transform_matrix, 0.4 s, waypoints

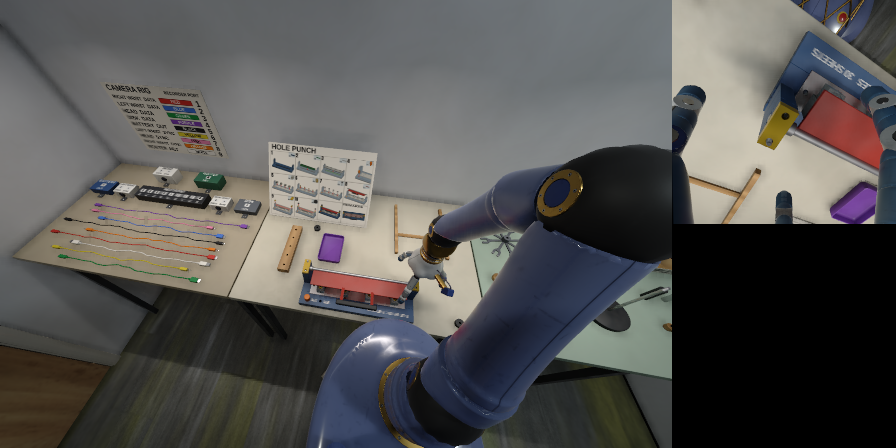R 362 -15 119, 0 2 -100, -1 100 2, 142, tips 0 -81 147, 69 40 147, -69 40 147. Base. Camera 14 164 790, 61 11 -79, 18 -98 0
matrix: -1.000 -0.014 0.001 0.362 -0.014 1.000 0.019 -0.015 -0.002 0.019 -1.000 0.119; gripper: 0.142; thumb: 0.000 -0.081 0.147; index: 0.069 0.040 0.147; middle: -0.069 0.040 0.147
base: 0.000 0.000 0.000

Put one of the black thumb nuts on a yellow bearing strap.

matrix: -1.000 -0.006 0.001 0.361 -0.006 1.000 0.019 -0.020 -0.001 0.019 -1.000 0.122; gripper: 0.128; thumb: 0.000 -0.069 0.147; index: 0.062 0.036 0.147; middle: -0.062 0.036 0.147
